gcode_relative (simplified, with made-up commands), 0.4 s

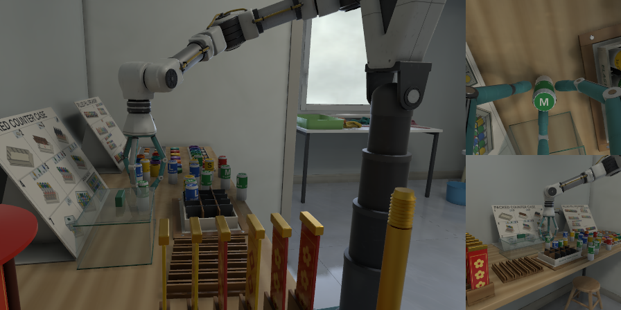R 635 -157 62, 0 0 -100, -66 75 0, 40, tips 0 -26 199, 22 13 199, -23 13 199. Base. Camera 618 742 349, -25 -95 -21, -97 25 2

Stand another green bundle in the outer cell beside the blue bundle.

G91 G1 X-0.2 Y-0.1 Z2.2 A0.0 B0.0 C0.0 S15.2
M100 (thumb) 0.0 4.6 0.0
M100 (index) -2.8 -1.5 0.0
M100 (middle) 2.1 -1.3 0.0
